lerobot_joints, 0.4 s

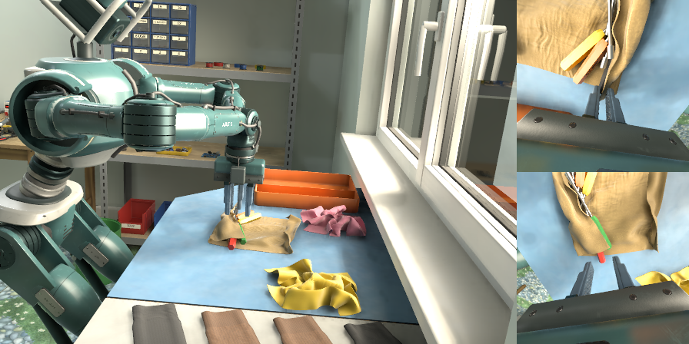R joints 98 38 -100 107 94 -82 -22, 435 -131 831, 0 1 -100, 100 0 0, 36. L joints 88 30 -99 108 84 -80 -11, 406 78 768, 0 0 -100, -100 0 0, 12. Torso joints 267. Base. Camera 541 -1229 1242, -6 96 -28, 100 7 6
{"right_j1.pos": 97.7, "right_j2.pos": 37.7, "right_j3.pos": -100.1, "right_j4.pos": 106.8, "right_j5.pos": 94.5, "right_j6.pos": -82.5, "right_j7.pos": -21.6, "right_grip.pos": 32, "left_j1.pos": 87.5, "left_j2.pos": 29.6, "left_j3.pos": -99.4, "left_j4.pos": 107.8, "left_j5.pos": 84.5, "left_j6.pos": -80.3, "left_j7.pos": -11.1, "left_grip.pos": 11, "t1.pos": 267.0, "forward.pos": 0.0, "left.pos": 0.0, "turn_left.pos": 0.0}

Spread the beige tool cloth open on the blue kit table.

{"right_j1.pos": 97.7, "right_j2.pos": 37.6, "right_j3.pos": -100.1, "right_j4.pos": 106.7, "right_j5.pos": 94.5, "right_j6.pos": -82.5, "right_j7.pos": -21.7, "right_grip.pos": 32, "left_j1.pos": 87.5, "left_j2.pos": 29.6, "left_j3.pos": -99.4, "left_j4.pos": 107.8, "left_j5.pos": 84.4, "left_j6.pos": -80.3, "left_j7.pos": -11.1, "left_grip.pos": 0, "t1.pos": 267.0, "forward.pos": -0.2, "left.pos": 0.1, "turn_left.pos": 0.0}
